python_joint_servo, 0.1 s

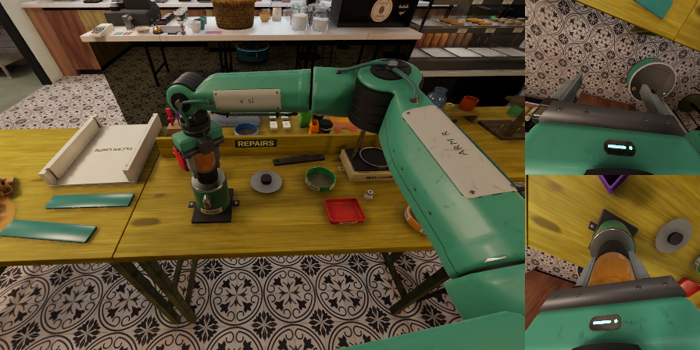R joints 99 7 -99 78 -79 84 -140, 612 62 158, -1 0 -100, 50 -87 -1, 57. L joints -53 84 79 112 97 -116 18, 380 571 274, 0 0 -100, 0 -100 0, 110. Torso joints 581. Base. Head -10 44. Camera 136 -11 575, 71 -13 -70, -17 -99 0
right.servo_j([1.734, 0.126, -1.728, 1.368, -1.378, 1.468, -2.446])
right.gripper.move(0.057)
left.servo_j([-0.925, 1.458, 1.385, 1.957, 1.685, -2.017, 0.306])
left.gripper.move(0.110)
torso.move(0.581)
base.move(0.000, 0.000, 0.000)
head.move(-0.173, 0.768)

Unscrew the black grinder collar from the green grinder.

right.servo_j([1.735, 0.127, -1.726, 1.365, -1.373, 1.467, -2.643])
right.gripper.move(0.051)
left.servo_j([-0.925, 1.458, 1.384, 1.958, 1.685, -2.016, 0.306])
head.move(-0.171, 0.768)
